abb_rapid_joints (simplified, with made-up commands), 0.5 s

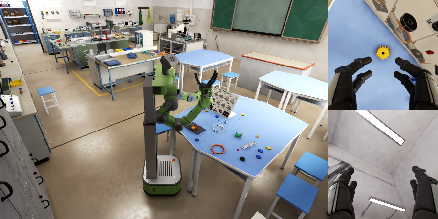R joints 5 -33 83 95 -4 46 -9, 324 -239 764, -9 -8 99, -99 -8 -9, 126, tips 18 -74 147, 18 74 147, -18 74 147, -18 -74 147. L joints 28 34 18 47 136 124 -80, 572 463 60, 0 0 -100, 99 -15 0, 53, tips 18 34 147, 18 -35 146, -18 -34 147, -18 34 146. Torso joints 680. Base. Camera 9 -1520 1233, 1 86 -51, 100 -1 0
T_ROB_R: MoveAbsJ [4.5,-32.9,82.9,95.3,-3.8,46.0,-9.3], v10, fine, tool0;
T_ROB_R: g_MoveTo 126.1;
T_ROB_R: Set_thumb [18.4,-73.9,146.6];
T_ROB_R: Set_index [18.4,73.8,146.7];
T_ROB_R: Set_middle [-18.4,73.8,146.7];
T_ROB_R: Set_ring [-18.4,-73.8,146.7];
T_ROB_L: MoveAbsJ [28.3,34.5,18.2,47.4,136.4,124.3,-80.1], v10, fine, tool0;
T_ROB_L: g_MoveTo 53.0;
T_ROB_L: Set_thumb [18.4,34.4,146.8];
T_ROB_L: Set_index [18.4,-34.6,146.5];
T_ROB_L: Set_middle [-18.4,-34.2,146.5];
T_ROB_L: Set_ring [-18.4,33.8,146.2];
Set_torso [679.5];
Set_base [0.0,0.0,0.0];

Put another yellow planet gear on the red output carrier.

T_ROB_R: MoveAbsJ [4.6,-32.8,82.8,95.2,-3.8,46.1,-9.3], v10, fine, tool0;
T_ROB_R: Set_thumb [18.4,-73.8,146.7];
T_ROB_R: Set_index [18.4,73.6,146.7];
T_ROB_R: Set_middle [-18.4,73.6,146.7];
T_ROB_R: Set_ring [-18.4,-73.6,146.7];
T_ROB_L: MoveAbsJ [29.2,35.8,14.2,44.9,141.4,116.7,-84.9], v80, fine, tool0;
T_ROB_L: g_MoveTo 53.5;
T_ROB_L: Set_thumb [18.4,34.3,146.8];
T_ROB_L: Set_index [18.4,-34.0,146.3];
T_ROB_L: Set_middle [-18.4,-34.1,146.6];
T_ROB_L: Set_ring [-18.4,33.4,146.3];
Set_base [-0.1,-0.2,0.0];
